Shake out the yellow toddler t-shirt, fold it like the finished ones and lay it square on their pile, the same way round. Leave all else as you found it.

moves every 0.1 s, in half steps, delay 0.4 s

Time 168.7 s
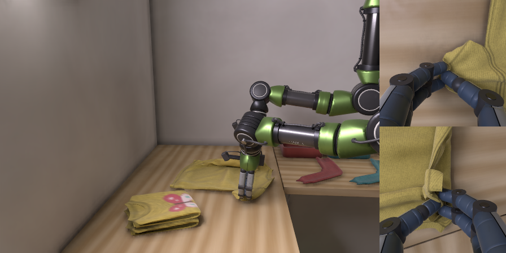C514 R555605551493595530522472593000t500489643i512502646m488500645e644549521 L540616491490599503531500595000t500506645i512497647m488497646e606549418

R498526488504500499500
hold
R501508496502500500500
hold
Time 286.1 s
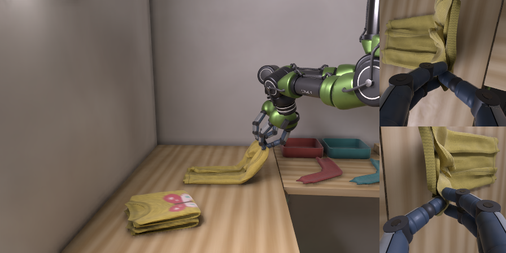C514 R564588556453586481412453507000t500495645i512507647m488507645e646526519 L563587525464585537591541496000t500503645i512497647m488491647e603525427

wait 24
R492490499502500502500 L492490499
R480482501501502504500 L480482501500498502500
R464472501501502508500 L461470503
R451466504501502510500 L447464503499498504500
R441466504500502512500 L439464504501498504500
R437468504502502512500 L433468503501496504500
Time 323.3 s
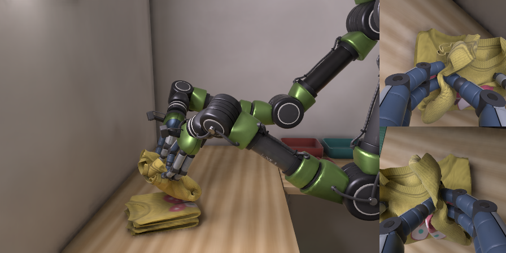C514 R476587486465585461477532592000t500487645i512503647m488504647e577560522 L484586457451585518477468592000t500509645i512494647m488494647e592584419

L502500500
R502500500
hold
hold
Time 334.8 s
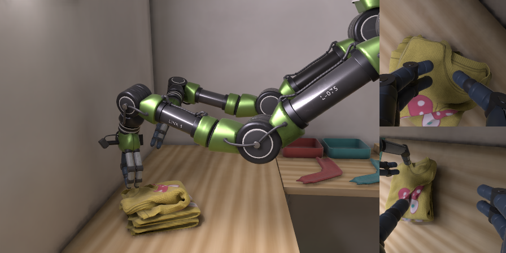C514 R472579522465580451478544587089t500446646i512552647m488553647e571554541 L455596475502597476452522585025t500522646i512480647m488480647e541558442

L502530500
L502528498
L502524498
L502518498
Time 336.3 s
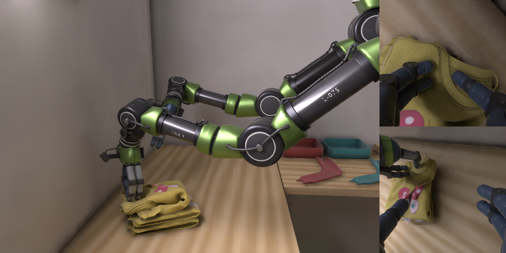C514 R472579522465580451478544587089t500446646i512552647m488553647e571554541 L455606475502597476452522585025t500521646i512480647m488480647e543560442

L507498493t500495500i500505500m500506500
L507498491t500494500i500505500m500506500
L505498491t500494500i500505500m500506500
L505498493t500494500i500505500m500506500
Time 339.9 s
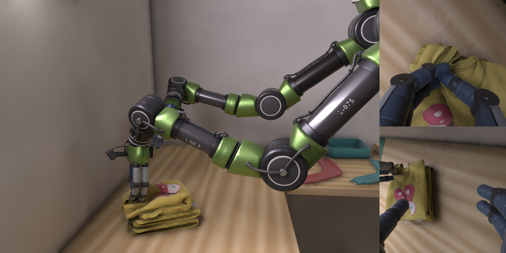C514 R472579522465580451478544587089t500446646i512552647m488553647e571554541 L461601461492598483456512589000t500503645i512501645m488494649e552571432

L508504489
L505502495502502502500
hold
hold
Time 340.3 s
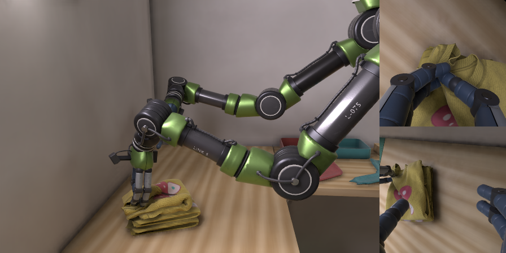C514 R472579522465580451478544587089t500446646i512552647m488553647e571554541 L463602457487598488458505591000t500503645i512501645m488494649e557574429

hold
L502500498500502498500
L502502498499502494500
L502506498497506492500
L502508498496508487500
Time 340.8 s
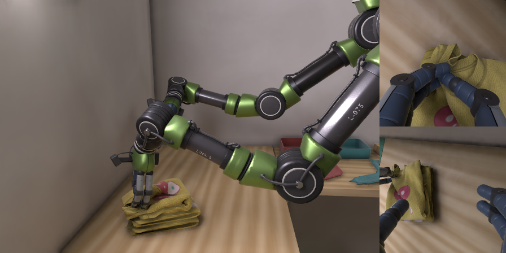C514 R472579522465580451478544587089t500446646i512552647m488553647e571554541 L463603456486598489459504591000t500503645i512501645m488494649e558576428

L502510498496508485500
L500510498496508485500
L500510498496508487500
L502510498497508490500
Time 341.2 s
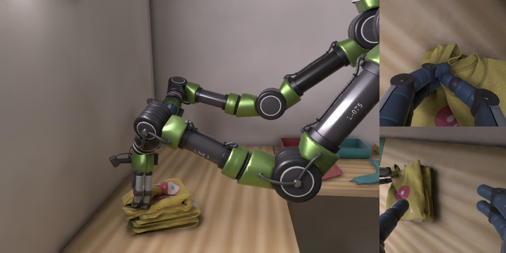C514 R472579522465580451478544587089t500446646i512552647m488553647e571554541 L464603456489599489461506592000t500503645i512501645m488494649e557575428

hold
Lt500472481
hold
hold
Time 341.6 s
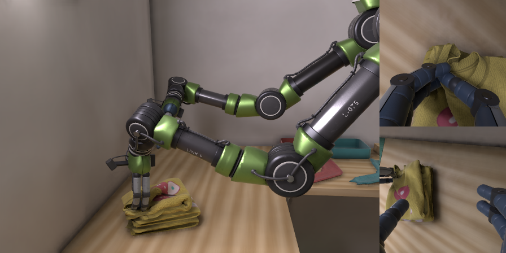C514 R472579522465580451478544587089t500446646i512552647m488553647e571554541 L463605456495599487466511593000t500503645i512501645m488494648e554572428

L501506504502500500500
L501506508504502501500t500482488i500509494m500519489
L498506512506502503500t500501497i500493500m500501496
L498506514506502503500t500516500i500483501m500489498
Lt500519502i500482502m500487499
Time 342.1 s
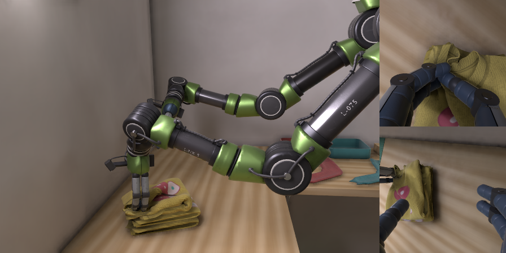C514 R472579522465580451478544587089t500446646i512552647m488553647e571554541 L463605456497599487467511594000t500503645i512501645m488494648e552571429

Lt500520502m500486500
Lt500511502m500488501
Lt500503501i500495501m500490501
Li500499500m500495501
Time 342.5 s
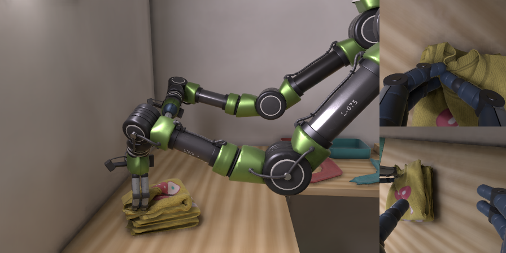C514 R472579522465580451478544587089t500446646i512552647m488553647e571554541 L463605458496599490468509594008t500513644i512489645m488488645e552571429

Lt500493498i500504499m500504500
L502500500t500491497i500507498m500507499
L501500506502502500500t500496498i500502499m500503500
L499500510504502501500t500507501i500492501m500494501
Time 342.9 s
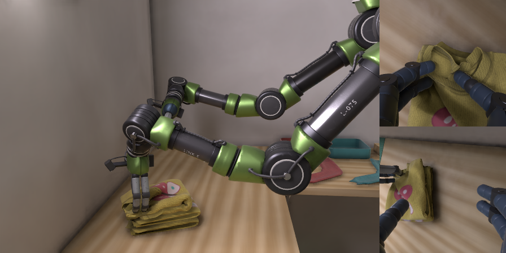C514 R472579522465580451478544587089t500446646i512552647m488553647e571554541 L463605458496599490468508594026t500523646i512482646m488479646e552571429

L498500516t500515502i500484502m500488502
L498500516506500503500i500484501m500488501
Li500487501m500490501
Lt500504500i500491500m500492500
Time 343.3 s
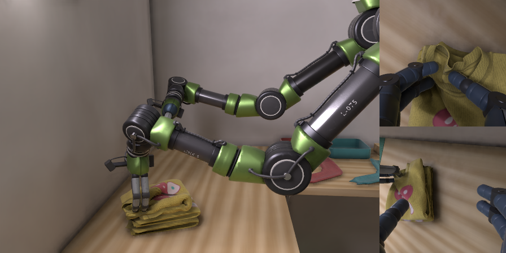C514 R472579522465580451478544587089t500446646i512552647m488553647e571554541 L463605459496599491469508595018t500518644i512484645m488481646e552571429

Lt500503500i500494500m500494500
Li500496500
Lt500502500
Lt500497500i500501500m500500501
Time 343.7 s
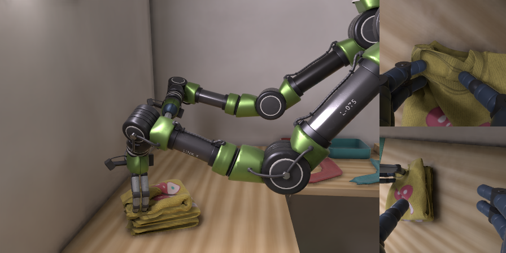C514 R472579522465580451478544587089t500446646i512552647m488553647e571554541 L462605461495600493469505595043t500530645i512469647m488470646e552571429

Lt500492498i500506499m500505499
L502496498t500486496i500511498m500510498
L502492498t500487496i500511498m500510498
L502482500500500502500t500493499i500507500m500507500
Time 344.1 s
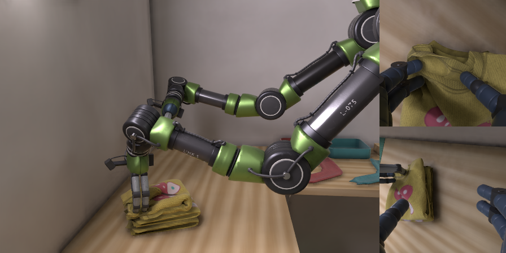C514 R472579522465580451478544587089t500446646i512552647m488553647e571554541 L462605461495600493469505595047t500532645i512466646m488469646e552571429

L502472500501500504500t500499501m500503501
L502462500501500506500t500502502i500500501
L502460500t500502502
L502470500499500504500t500510502i500496501m500495501
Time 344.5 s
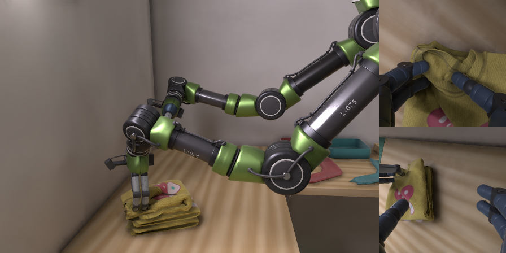C514 R472579522465580451478544587089t500446646i512552647m488553647e571554541 L462605461495600493469505595025t500518642i512476645m488477644e552571429

L502480500t500512502i500493501m500492501
hold
hold
hold
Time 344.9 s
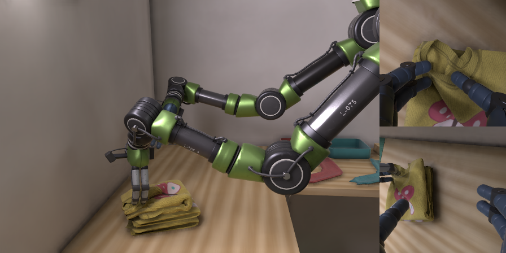C514 R472579522465580451478544587089t500446646i512552647m488553647e571554541 L462600461492599493469504595025t500520644i512477646m488478646e552571429

L504484499501502508500t500505500i500494500m500494500
L506468499502502516500t500513500i500486500m500486500
L513452494503504525500t500521500i500479500m500479500
L522440489502504531500t500519500i500481500m500481500
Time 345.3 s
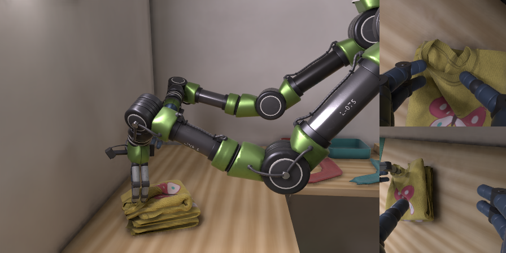C514 R472579522465580451478544587089t500446646i512552647m488553647e571554541 L462598461492599493469504595043t500531646i512471647m488471646e552571429

L533432480501504534500m500487500
L542426475503504535500
L551420468503504535500
L553418467501506534500
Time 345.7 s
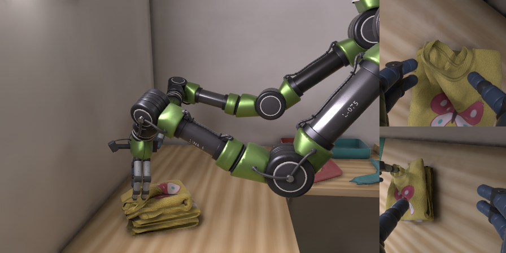C514 R472579522465580451478544587089t500446646i512552647m488553647e571554541 L463594460483598494470500595073t500546646i512456647m488456647e554573429

L551426468502504531500
L542440475501504524500
L528460484
hold
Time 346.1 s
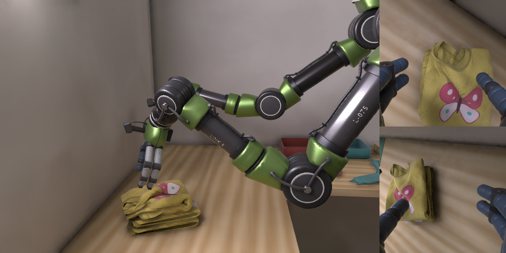C514 R472579522465580451478544587089t500446646i512552647m488553647e571554541 L468582457464593496473493596089t500554646i512448647m488447647e562578426

hold
hold
hold
L495512507501498496500t500497500i500504500m500504500
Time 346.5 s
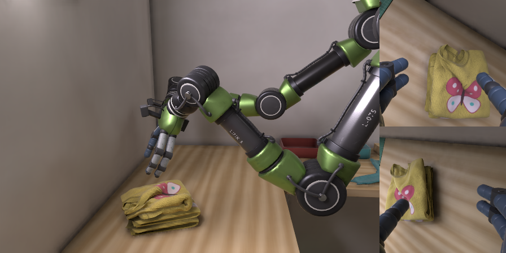C514 R472579522465580451478544587089t500446646i512552647m488553647e571554541 L474573453453588498476490596089t500554646i512448647m488447647e569582424

L487528518499498490500t500496500i500505500
L477550533501496480500t500496500m500505500
L470566544500494472500t500496500i500504500m500505500
L465574550500494468500t500499500i500501500m500501500
L467574548501494466500t500491500i500507500m500506500
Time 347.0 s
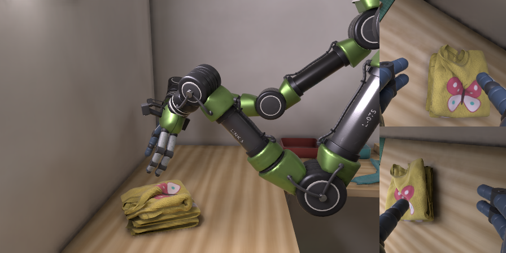C514 R472579522465580451478544587089t500446646i512552647m488553647e571554541 L474573453453588497476490596089t500554646i512448647m488447647e569582424

L473568539501494466500t500498500i500502500m500502500
L480562530500494468500t500492500i500507500m500507500
L487556518500494472500t500502500i500499500m500499500
L493550509501496478500i500498500m500499500
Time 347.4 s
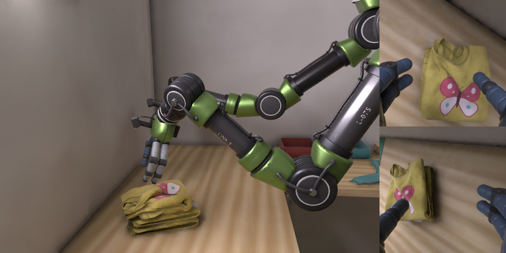C514 R472579522465580451478544587089t500446646i512552647m488553647e571554541 L470582459465594496472493596079t500549646i512453647m488453647e564579427

L497546504500498484500
L500542500501498490500
L502538500501498492500
L502536500501498492500
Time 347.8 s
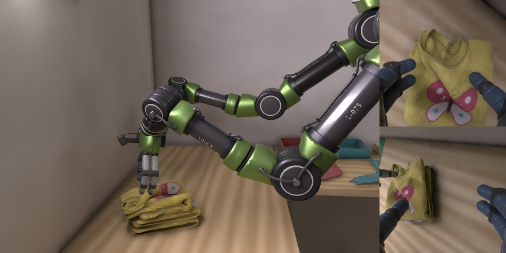C514 R472579522465580451478544587089t500446646i512552647m488553647e571554541 L466594464484599495468499595070t500544646i512457647m488457647e557574430

L502530500
L500526500501498494500
L502520500503498494500
L502514498
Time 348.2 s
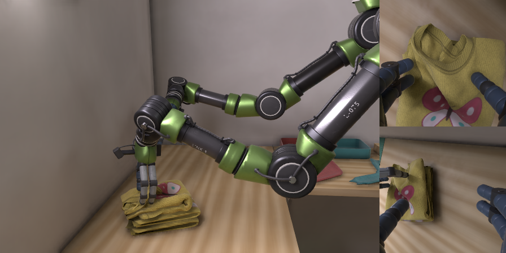C514 R472579522465580451478544587089t500446646i512552647m488553647e571554541 L466601465491599496467501594075t500547646i512455647m488455647e556574430

hold
L502504498500500498500
hold
hold
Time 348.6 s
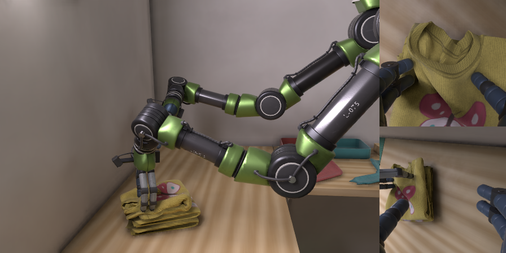C514 R472579522465580451478544587089t500446646i512552647m488553647e571554541 L466605465495600496466501594075t500547646i512455647m488455647e555573430

Lt500500499
L502502500
Lt500505500i500495500m500495500
L499502504t500512500i500488500m500487500
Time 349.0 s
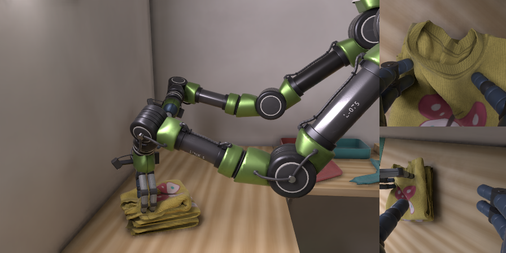C514 R472579522465580451478544587089t500446646i512552647m488553647e571554541 L466605464496600497466501594075t500547646i512454647m488455647e555573429

L499502506t500514500i500486500m500485500
L499502510t500512499i500488499m500487499
L499502510t500509499m500491499
L499500508t500502500i500499500m500496499
Lt500492501i500506501m500506501
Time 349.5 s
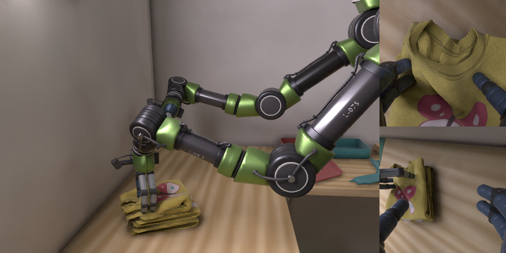C514 R472579522465580451478544587089t500446646i512552647m488553647e571554541 L466606465496600497466502594088t500553645i512448647m488448647e555573430

Lt500482501i500513501m500514501
Lt500474500i500520501m500521501
Lt500477499i500517500m500518500
Li500513500m500513500
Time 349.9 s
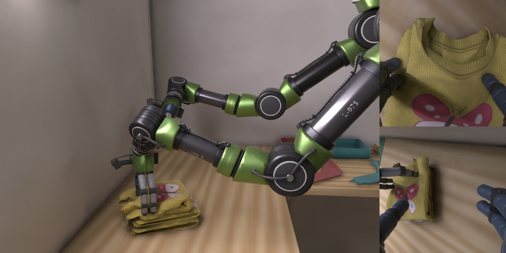C514 R472579522465580451478544587089t500446646i512552647m488553647e571554541 L465606466496600497466501594105t500561645i512439646m488438646e555573430

Lt500492499i500509499m500510499
L502500502t500502500i500501500m500502500
L499500506t500518502i500486501m500487501
L499500508t500530501i500475500m500476500
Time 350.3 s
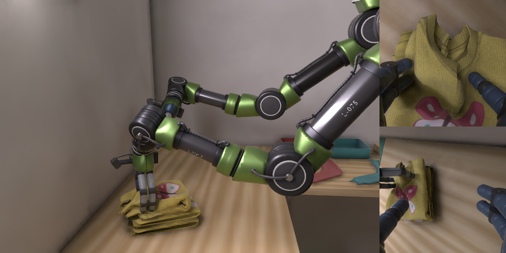C514 R472579522465580451478544587089t500446646i512552647m488553647e571554541 L465606466496600497466501594067t500539646i512456647m488455647e554573430

L497500510t500529500i500474499m500475499
Lt500527497m500478497
Lt500520496i500493499m500484497
Lt500515497m500489498
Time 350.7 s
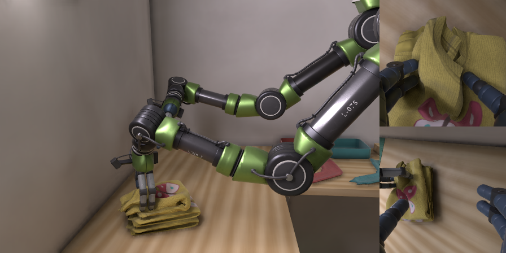C514 R472579522465580451478544587089t500446646i512552647m488553647e571554541 L465606467496600497466502594061t500537645i512459647m488459647e554572430

Lt500508498m500499500
Lt500497501i500502500m500506502
Lt500485504i500507501m500513503
Lt500475506i500514503m500518504
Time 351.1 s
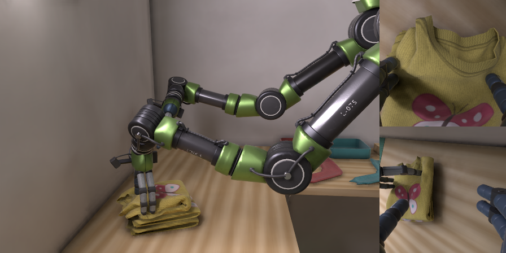C514 R472579522465580451478544587089t500446646i512552647m488553647e571554541 L464606468496600497466501594120t500569645i512434647m488432646e554572431

Lt500471505i500517503m500520504
L502500500t500482502i500511501m500512501
Lt500493500i500503500m500503500
Lt500500498i500498498m500498498
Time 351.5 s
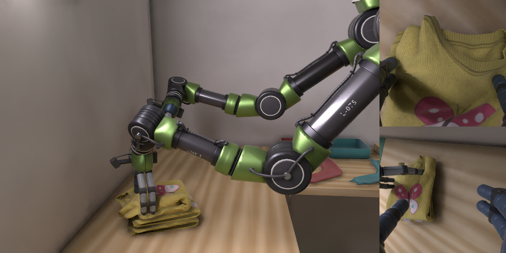C514 R472579522465580451478544587089t500446646i512552647m488553647e571554541 L464606468496600497466501594121t500572645i512436647m488433646e554572431

Lt500502498
Lt500503498m500498498
Lt500501499m500500499
Li500500499
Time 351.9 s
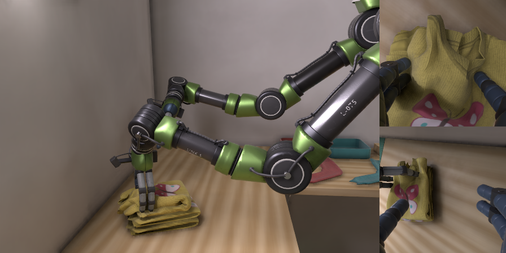C514 R472579522465580451478544587089t500446646i512552647m488553647e571554541 L464605468495600497466501594085t500551648i512450649m488449649e554572431

hold
L502498498t500501500
L502494498500500502500t500504500i500496500m500496500
L502488498499502504500t500508500i500491500m500492500
L504480501499502506500t500509499i500489500m500490499
L504470501499502506500t500508499
L504462501499502508500
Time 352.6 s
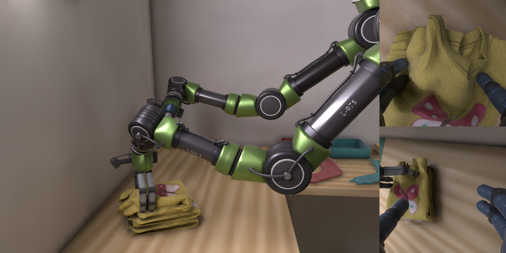C514 R472579522465580451478544587089t500446646i512552647m488553647e571554541 L464606468496600497466501594089t500554646i512448647m488447647e554572431

L504454501498502512500t500502500
L506448501496504518500
L508442503493504525500
L512434504490506531500
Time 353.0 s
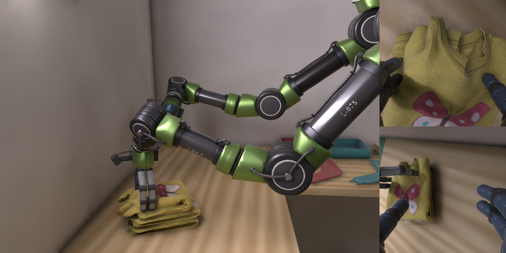C514 R472579522465580451478544587089t500446646i512552647m488553647e571554541 L464603468493600497466501594108t500563645i512438647m488438647e554572431

L515434506490506531500
L514438504490504527500
L512452504493502521500
hold
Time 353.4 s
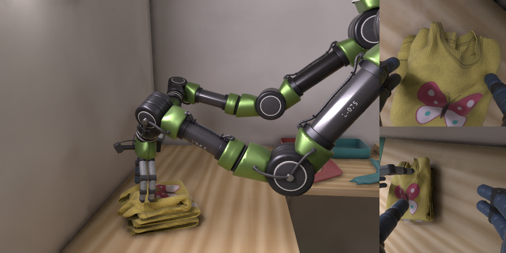C514 R472579522465580451478544587089t500446646i512552647m488553647e571554541 L464596468485599495468500595110t500565645i512437647m488437646e556573431

L504486501
hold
L502496500
hold
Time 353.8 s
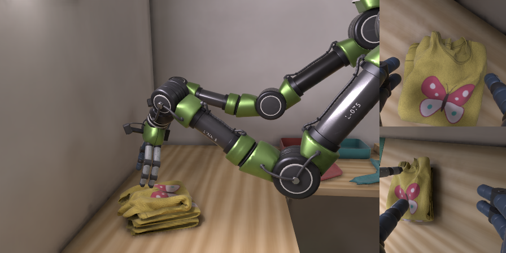C514 R472579522465580451478544587089t500446646i512552647m488553647e571554541 L466587469470595491470500596110t500565645i512437647m488437646e560576433

hold
L498508502501504494500t500492500i500507500m500508500
L491520505502508488500t500488500i500512500m500513500
L485536508505514478500t500488500i500512500m500513500
L481548510506516471500t500488500i500512500m500511500
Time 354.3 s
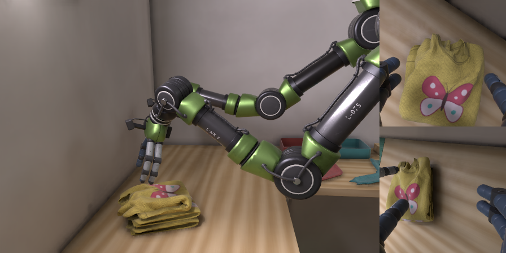C514 R472579522465580451478544587089t500446646i512552647m488553647e571554541 L466585469467594490470500596110t500565645i512437647m488437646e560576433

L481552508508518467500t500495500i500505500m500506500
L487550506508518469500t500495500i500505500m500504500
L492546503505514476500t500497500m500504500
L498542500504510482500t500490500i500508500m500508500
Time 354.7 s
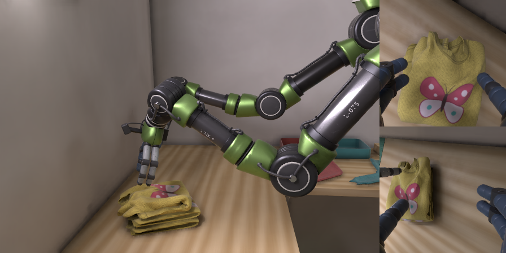C514 R472579522465580451478544587089t500446646i512552647m488553647e571554541 L465589470474596493475501597088t500553645i512448647m488449646e558574433

L502540500502506488500t500497500i500502500m500503500
L502536500501504492500t500501500i500499500m500498500
L502534500501504494500i500498500
L500530500501504494500i500498500
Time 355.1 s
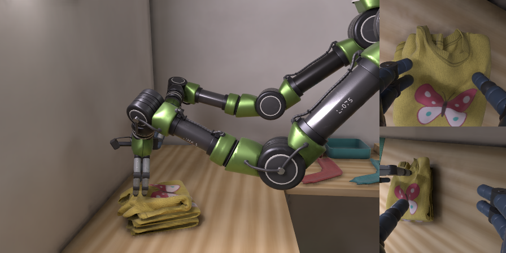C514 R472579522465580451478544587089t500446646i512552647m488553647e571554541 L462597471489599497484501599076t500547646i512454647m488455646e551570433

L500524498501504494500
L500516498
L502508498
hold
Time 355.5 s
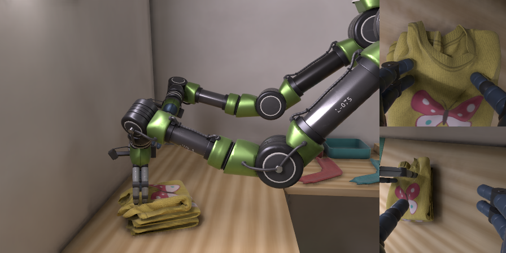C514 R472579522465580451478544587089t500446646i512552647m488553647e571554541 L463604471495600498487501599074t500546646i512455647m488455646e549568432

hold
L503502496t500503500i500498500m500497501
L505502491t500512500i500489500m500489501
L506502487500498500500t500513499i500487499m500487500
